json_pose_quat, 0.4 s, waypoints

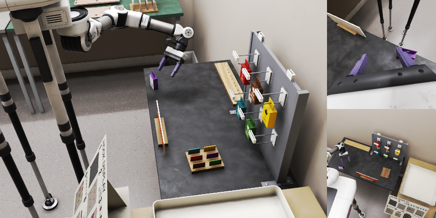R 640 128 847, -63 -39 -67, -54 84 2, 80. Base. Camera 289 -1301 1769, 17 76 -62, 97 -26 -5
{"arm": {"position": [0.640, 0.128, 0.847], "rotation": [0.395, 0.264, -0.874, 0.106], "gripper": 0.080}, "base": [0.000, 0.000, 0.000]}

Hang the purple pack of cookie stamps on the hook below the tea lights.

{"arm": {"position": [0.649, 0.195, 0.799], "rotation": [0.480, 0.057, -0.875, 0.028]}}
